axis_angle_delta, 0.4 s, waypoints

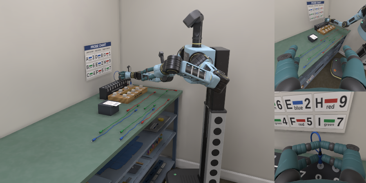R 647 -603 151, 96 -26 -5, -26 -96 0, 0, tips 19 -5 107, 19 6 108, -19 10 108, -19 -10 108. L 362 461 392, 31 -86 -40, -94 -34 0, 112, tips 19 66 131, 19 -66 131, -19 -66 131, -19 66 131. Base. Camera 443 1759 685, 1 -96 -28, -100 -1 0

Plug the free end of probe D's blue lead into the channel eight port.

right position: 0.0 -0.1 -0.6; rotation: 0.50 0.77 0.39 0.3; thumb: 0.0 0.9 -0.7; index: 0.0 -1.4 -1.3; middle: 0.0 -1.5 -1.2; ring: 0.0 1.6 -1.2
left position: 0.0 0.0 0.0; thumb: 0.0 0.0 0.0
base: 0.0 -0.1 0.0
